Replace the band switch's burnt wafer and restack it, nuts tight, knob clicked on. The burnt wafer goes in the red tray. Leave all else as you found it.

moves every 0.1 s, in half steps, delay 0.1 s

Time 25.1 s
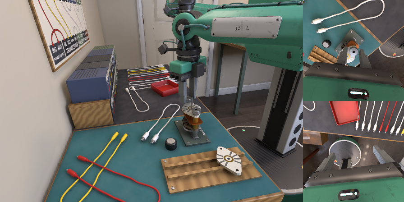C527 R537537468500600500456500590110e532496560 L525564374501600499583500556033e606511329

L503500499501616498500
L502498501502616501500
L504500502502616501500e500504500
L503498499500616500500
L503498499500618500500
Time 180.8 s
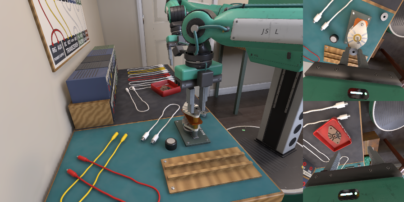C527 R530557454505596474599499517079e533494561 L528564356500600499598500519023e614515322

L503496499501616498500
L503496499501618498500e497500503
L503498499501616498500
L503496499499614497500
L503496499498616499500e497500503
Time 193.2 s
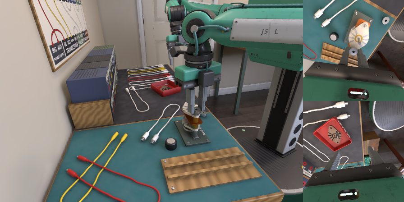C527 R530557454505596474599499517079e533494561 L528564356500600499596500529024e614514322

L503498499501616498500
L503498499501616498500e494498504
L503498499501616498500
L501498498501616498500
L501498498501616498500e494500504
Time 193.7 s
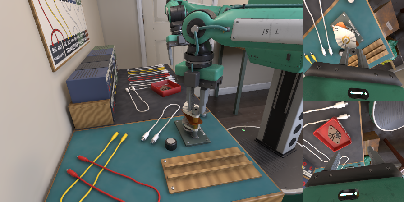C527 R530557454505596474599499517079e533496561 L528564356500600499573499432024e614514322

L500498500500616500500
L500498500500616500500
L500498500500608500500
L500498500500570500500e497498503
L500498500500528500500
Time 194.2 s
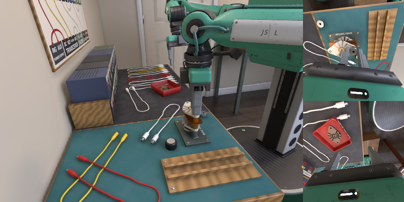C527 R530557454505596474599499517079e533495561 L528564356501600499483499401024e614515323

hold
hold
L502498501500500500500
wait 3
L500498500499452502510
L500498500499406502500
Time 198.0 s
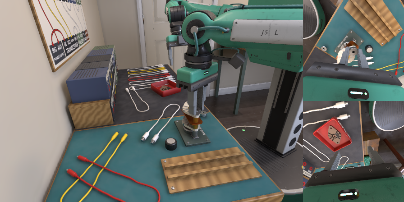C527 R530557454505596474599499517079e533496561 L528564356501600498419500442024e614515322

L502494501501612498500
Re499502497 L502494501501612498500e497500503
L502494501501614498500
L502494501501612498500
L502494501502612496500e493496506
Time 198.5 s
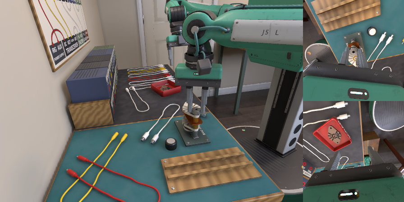C527 R530557454505596474599499517079e533495561 L528564356500600498407501538024e614515322

L502494501501612498500
L502494501501612498500
L502494501501612498500e497500503
L502494501500610500500
L502494501500612500500
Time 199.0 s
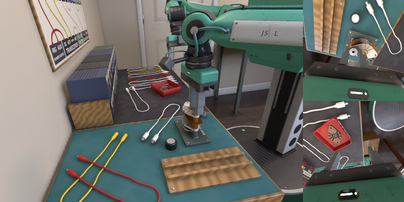C527 R530557454505596474599499517079e533495561 L528564356501600499482501598024e614515322

Re499502497 L502494501500612500500e497500503
L502494501500610500500
L502494501501602498500
Re499500497 L503494499501592498500e497498503
L503494499501586498500
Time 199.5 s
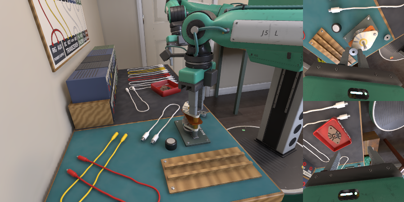C527 R530557454505596474599499517079e533494561 L528564356501600499571501571024e614515322

L503494499500578500500
L502494501500552500500
hold
L502496501
hold
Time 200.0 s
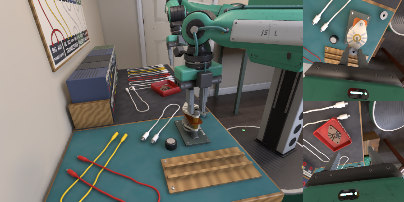C527 R530557454505596474599499517079e533494561 L528564356501600499597500526024e614515322

L502496501500504500500
L502496501500518500500
L502496501500532500500
L503496499500542500500e497494503
L503496499500542500500
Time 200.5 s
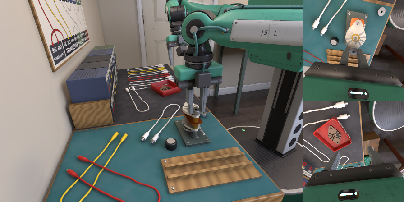C527 R530557454505596474599499517079e533494561 L528564356501600499599499511024e614515322

L503496499500526500500
L502496501500512500500
hold
hold
L502496501500502500512
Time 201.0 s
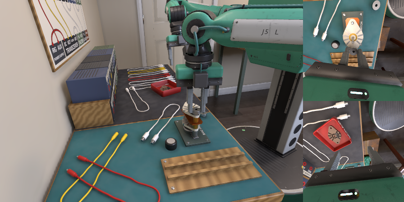C527 R530557454505596474599499517079e533495561 L528564356500600498600500496023e614514322

hold
hold
hold
L503496499501498498500
L503480499500490500500
L502454501500478500500
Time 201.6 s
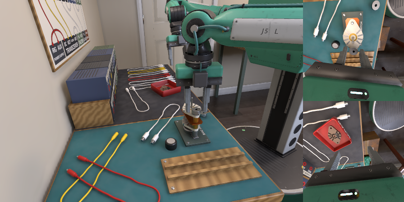C527 R530557454505596474599499517079e533495561 L528564356501600499600499496035e614514323

L502422501500450500500
L502398505502422501500
L506394511502408501500e493448512
L509404519500404500500e494446515
L517420536500402500500e495456513
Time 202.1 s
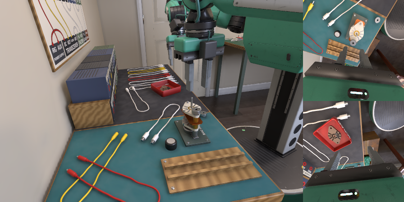C527 R530557454505596474599499517079e533495561 L528544357501600500590499545035e613505324

L525440554500402500500e495464513
L533460575500402500500e495472511
L539482588500400500500e493478512
L541504589500400500500e492488509
L538524579500402500500e492496508
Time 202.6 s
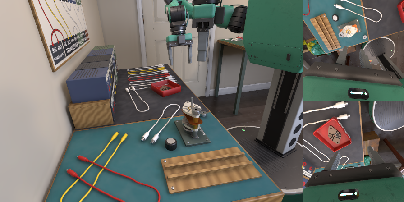C527 R530557454505596474599499517079e533495561 L535531373500600500523500597035e613496327

L532546563502402501500e491508505
L524564545500402500500e493516501
L515586526500402500500e492528499
L508600512500402500500e493534497
L506610502500402500500
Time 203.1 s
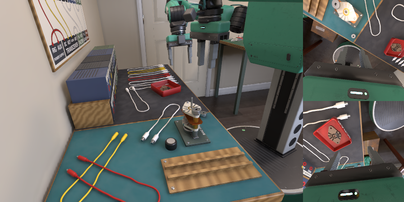C527 R530557454505596474599499517079e533495561 L541544388500600499440501580035e611497327

L503608497500406500503
L503610497500406500500
L503608497499408502500
L505586498499426502500e496538498
L503558499499448502500
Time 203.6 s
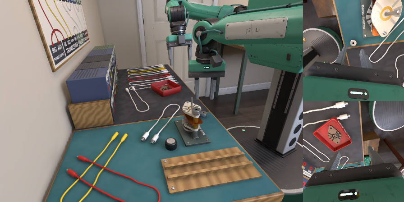C527 R530557454505596474599499517079e533495561 L542573388501600499400501507038e610510326

L502528501500472500500
L502510501500490500500
hold
hold
hold
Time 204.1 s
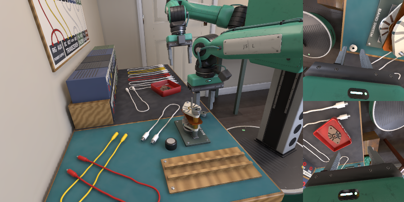C527 R530557454505596474599499517079e533495561 L542582388501600499402501482038e609513326

hold
L503498499
hold
L503500499
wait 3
L503510499
L503522499
L503526499
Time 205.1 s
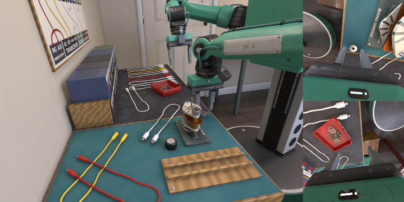C527 R530557454505596474599499517079e533495561 L542582387501600499402500483038e609513326

L501522498
L502512501
L502504501
hold
L503498499500500500476
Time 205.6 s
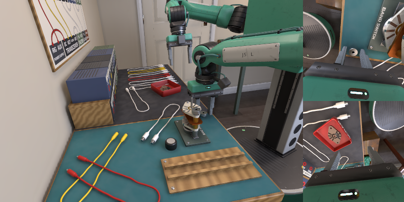C527 R530557454505596474599499517079e533495561 L542587387501600499402501483038e609516326

hold
hold
hold
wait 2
L502492501
L502474501
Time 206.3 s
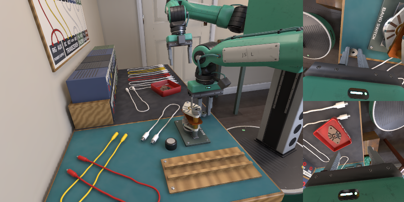C527 R530557454505596474599499517079e533495561 L542587387501600499402501483023e609516326

L502452501
L500422500e505462498
L499400497e504450502
L484394487e502448505
L464406472e495458511
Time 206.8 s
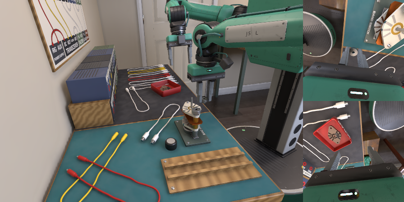C527 R530557454505596474599499517079e533495561 L541570387501600499401500483023e610509326

L440440451e490478513
L428474439e479496519
L440504446
L459512463
L483510484
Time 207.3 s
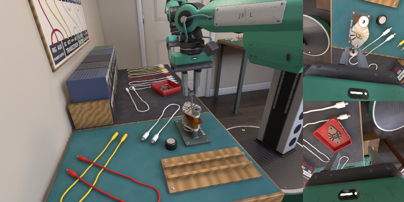C527 R530557454505596474599499517079e533495561 L526560375502600499402501483023e607503330

L496504494
hold
hold
L503504499
L504510500
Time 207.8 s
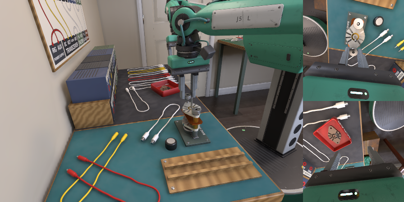C527 R530557454505596474599499517079e533495561 L525562374501600499402501483023e606505330

L504512500
L503510499500508500500
L503506499500544500500
L501502498500584500500e497508501
L501502498501608498500
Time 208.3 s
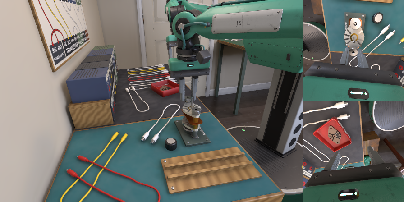C527 R530557454505596474599499517079e533495561 L525564374501600498400501503023e606506330

L503502499501614498500e500508500
L503502499501614498500
L503502499501614498500
L503502499501614498500e497510501
L503502499501612498500
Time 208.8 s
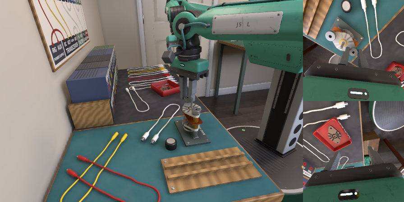C527 R530557454505596474599499517079e533495561 L525564374500600499449501586023e606508330

L503502499501612498500e497504503
L503502497501614498500
L503502497499612497500
L503502497499614497500e494510504
L503502497501612498500
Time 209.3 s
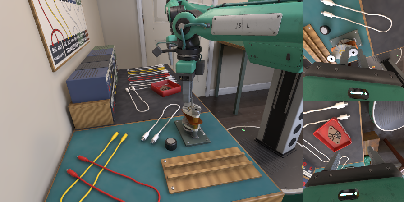C527 R530557454505596474599499517079e533495561 L525564374500600499545501590023e606510329

L503502497501612498500e497502503
L503502497501612498500
L502502496501612498500
L502502496499612497500e497508503
L502502496501612498500
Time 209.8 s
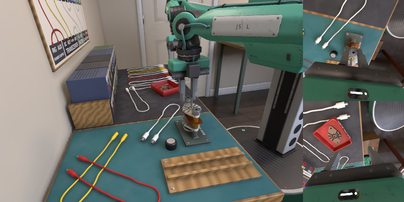C527 R530557454505596474599499517079e533495561 L525564374500600499599500511023e606511329

L502502496501612498500
L502500496501612498500e497506503
L502500496500614500500
L502500496500612500500e497498503
L502500496500612500500
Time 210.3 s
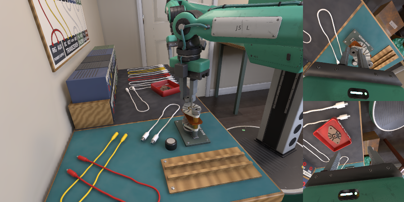C527 R530557454505596474599499517079e533495561 L525564374501600499562499421023e606512329

L502500496500612500500
L502500496500612500500e494506504
L501500498501606498500
L501500498500568500500
L501500498500528500500
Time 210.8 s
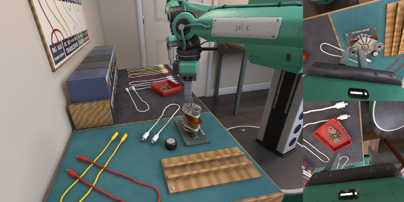C527 R530557454505596474599499517079e533495561 L525564374501600499472499404023e606512329

hold
hold
L503498499
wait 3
L501500498500454500510
L501500498499408502500
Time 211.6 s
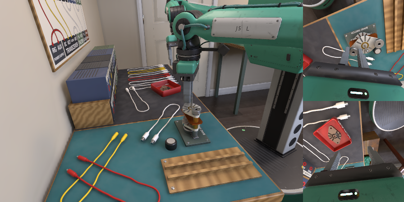C527 R530557454505596474599499517079e533495561 L525564374501600499469499405027e606513329

L500500500499386502500e497500503
L502498501499382502500
L502498501499382502500e499494502
L503498499500384500500
L503496499500384500500
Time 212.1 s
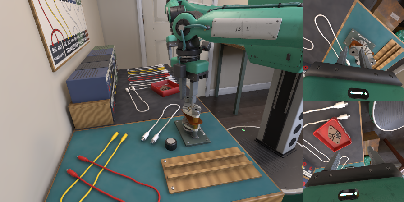C527 R530557454505596474599499517079e533495561 L525564374500600499565499424033e606513329

L503498499497384501500e499496502
L503500499497384501500
L502498501499382502500
L502500501500384500500e496496505
L503498499500384500500
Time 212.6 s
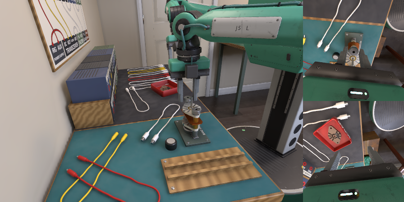C527 R530557454505596474599499517079e533495561 L525564374500600499598500517033e606512329

L503496499499384502500
L504496502499384502500e497498503
L502498501499382502500
L502498501499384502500
L503498499499384502500e497496503
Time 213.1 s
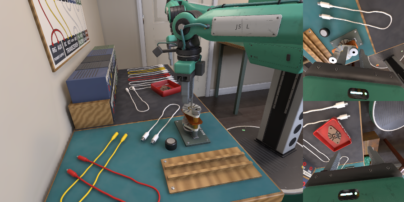C527 R530557454505596474599499517079e533496561 L525564374500600499534501594033e606510330

L503498499500386500500
L503498499500384500500e496490505
L503500499499384502500
L503496499499384502500
L504498500499384502500
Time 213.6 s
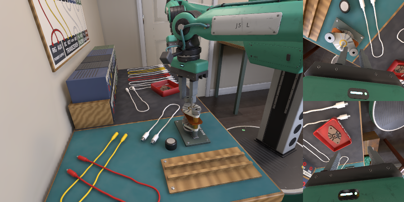C527 R530557454505596474599499517079e533496561 L525564374501600498437502577033e606508330

L502498501499384502500e496492505
L502498501499384502500
L502496501499384502500
L503498499499384502500e497496503
L503498499499384502500
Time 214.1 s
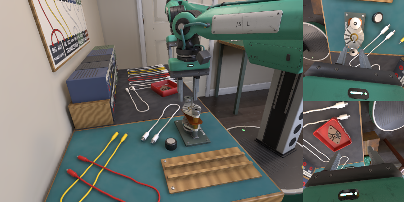C527 R530557454505596474599499517079e533496561 L525564374501600499401500484033e606507330

L503498499499400502481
L503500499500476500500e497502503
L503498499501562498500
L501498498501606498500e497506503
L503498499503616499500
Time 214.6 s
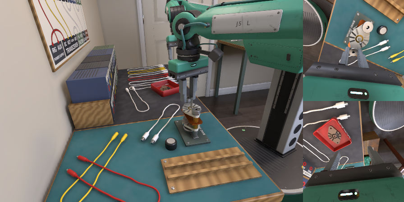C527 R530557454505596474599499517079e533495561 L525564374501600498407500464023e606507330

L503498499503618499500
L503498499501618498500e497510501
L503498499501618498500
L503498499501616498500e497504503
L503498499499614497500
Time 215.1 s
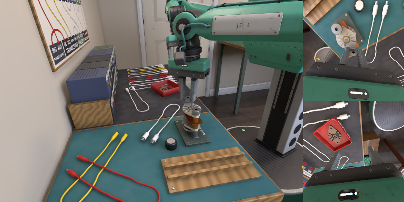C527 R530557454505596474599499517079e533495561 L525564374500600499423501563023e606509329

L503498499499616497500
L503498499499618497500e493504506
L503498499499616497500
L503498497501618498500
L503498497501616498500e497504503
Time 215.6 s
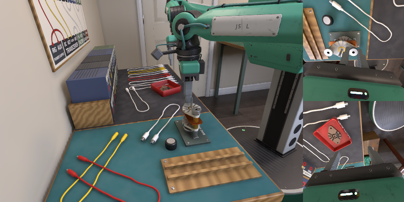C527 R530557454505596474599499517079e533495561 L525564374501600499515501599023e606510330

L503498497500616500500
L503498497500616500500
L503498497500616500500e500504500
L503498497500618500500
L503498497501618498500
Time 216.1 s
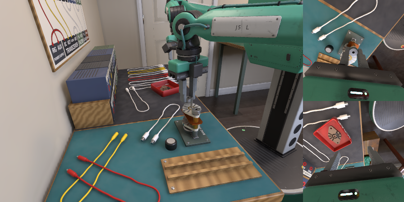C527 R530557454505596474599499517079e533495561 L525564374500600499593500537023e606511329

L502498496501618498500e497506503
L502498496501614498500
L502498496501616498500e499500502
L502498496499616497500
L502498496498618499500
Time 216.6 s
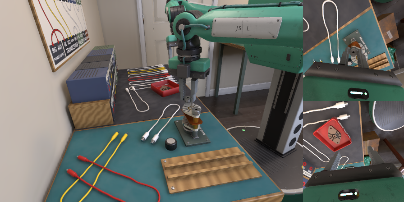C527 R530557454505596474599499517079e533495561 L525564374501600500579499438023e606512329

L502498496500616500500e497500503
L502498496500616500500
L502498496500616500500
L501498498500608500500
L501498498500570500500e497502503
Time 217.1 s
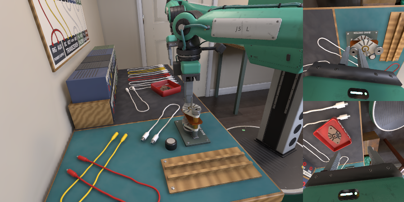C527 R530557454505596474599499517079e533496561 L525564374501600499487499401023e606513329

L501498498500528500500
hold
hold
L501498498499454502510
L501498498499408502500e497498503
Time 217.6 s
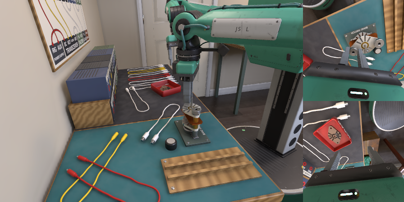C527 R530557454505596474599499517079e533495561 L525564374501600499468499405023e606513329

L503498499499384502500
L502498501499384502500e499496502
L502498501499384502500
L502498501500384500500
L502498501500384500500e493496506
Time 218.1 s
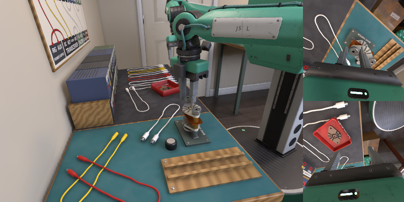C527 R530557454505596474599499517079e533496561 L525564374500600499564499423033e606512329

L503498499498384499500
L503498499497384501500
L504500500499382502500e500500500
L504498500499384502500
L503498499499384502500e497494503
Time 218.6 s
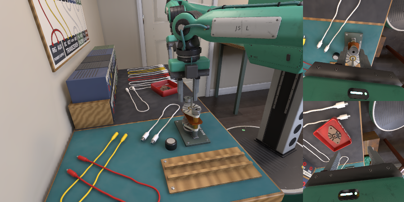C527 R530557454505596474599499517079e533496561 L525564374501600499599500517033e606512329

L502498501499384502500
L502498501499382502500
L502498501500382500500e496498505
L503498499500382500500
L503496499499386502500
